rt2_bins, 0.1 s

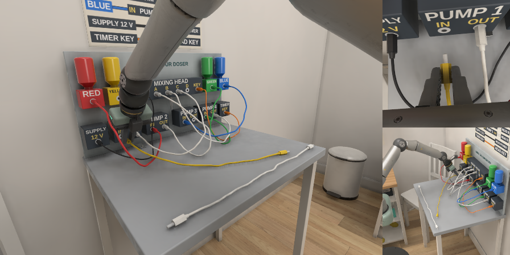R 736 216 79, 54 0 -84, 0 -100 0, 13. Camera 127 422 287, 76 -58 -28, -61 -79 -4

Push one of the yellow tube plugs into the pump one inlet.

0 135 128 128 128 130 129 254
